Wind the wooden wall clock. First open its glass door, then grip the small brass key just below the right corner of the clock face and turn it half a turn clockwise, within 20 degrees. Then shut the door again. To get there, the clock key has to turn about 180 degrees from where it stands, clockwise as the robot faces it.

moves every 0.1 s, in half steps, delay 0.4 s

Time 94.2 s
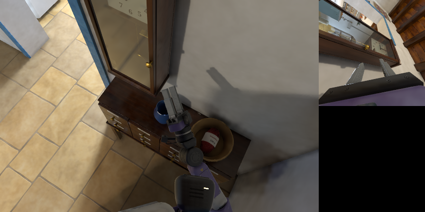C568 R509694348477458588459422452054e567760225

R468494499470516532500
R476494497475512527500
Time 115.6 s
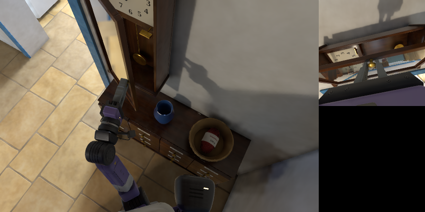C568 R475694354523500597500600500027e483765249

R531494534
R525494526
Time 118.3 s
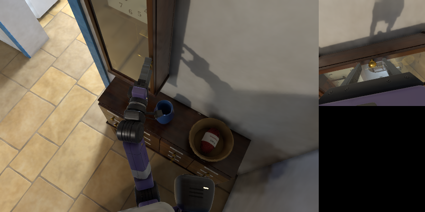C568 R492693368521500598500600500074e491763253

R490496445
R490498455
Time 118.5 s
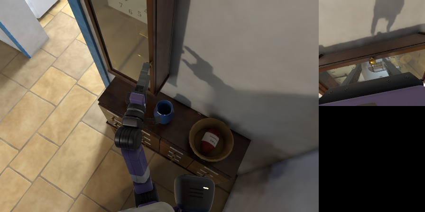C568 R491693360521500598500600500074e490766250

R493496464
R495498476
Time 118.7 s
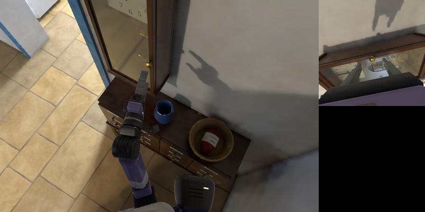C568 R489693352521500598500600500074e489768247

R497498484
hold
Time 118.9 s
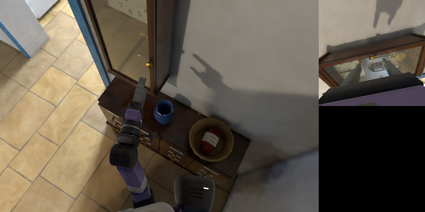C568 R488693347521500598500600500074e489770246

R501496496
hold
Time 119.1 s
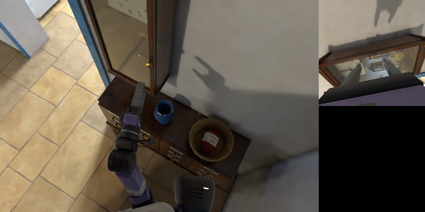C568 R487693344521500598500600500074e488770245

hold
hold
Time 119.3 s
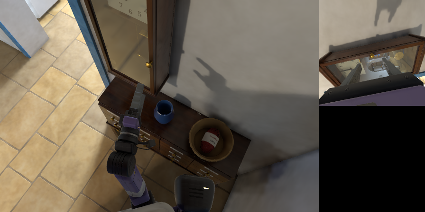C568 R487693343521500598500600500074e488771244

hold
hold
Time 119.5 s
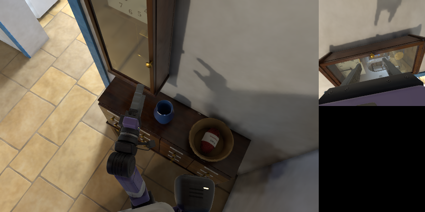C568 R487693343521500598500600500074e488771245

hold
hold
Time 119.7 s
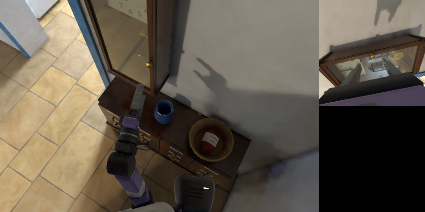C568 R487693343521500598500600500074e488771245

hold
hold
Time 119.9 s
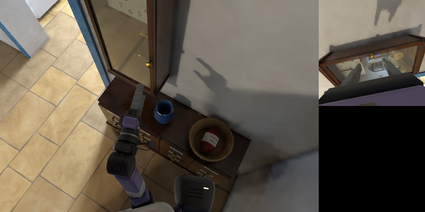C568 R487693343521500598500600500074e488771245

hold
hold
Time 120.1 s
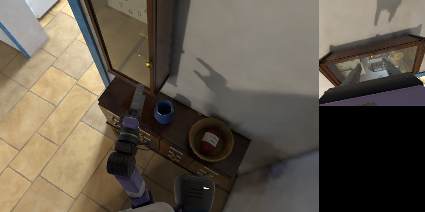C568 R487693343521500598500600500074e488771245

done
